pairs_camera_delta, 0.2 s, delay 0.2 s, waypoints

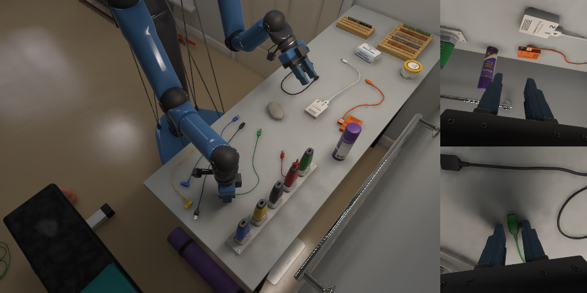R 23 159 963, 4 56 83, -5 -83 56, 28. L 309 -241 1021, 58 79 22, 69 -62 38, 36. Camera 900, -4 -56 -83

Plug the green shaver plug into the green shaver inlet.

R: position x=+0 y=+2 z=+2 grip=-28 | L: position x=+0 y=+1 z=+0
